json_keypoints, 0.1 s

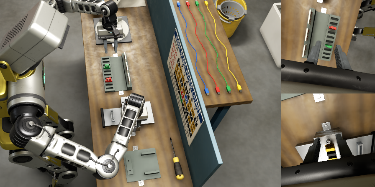R 449 -102 878, 0 0 -100, -100 2 0, 40. L 395 244 1001, -1 -33 -94, -100 2 0, 34. Base. Camera 269 -711 2166, 16 51 -85, 98 -18 8
{"right": {"points": [449.4, -102.1, 997.6, 479.2, -102.8, 877.6, 419.3, -101.7, 877.7]}, "left": {"points": [395.7, 283.8, 1114.1, 367.9, 244.3, 1001.0, 422.1, 243.4, 1001.0]}, "base": [0.0, 0.0, 0.000]}

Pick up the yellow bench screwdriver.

{"right": {"points": [451.2, -103.3, 1005.6, 481.0, -104.1, 885.6, 421.1, -103.0, 885.7]}, "left": {"points": [395.6, 283.8, 1114.3, 367.9, 244.3, 1001.2, 422.1, 243.3, 1001.2]}, "base": [-0.1, 0.0, 0.000]}
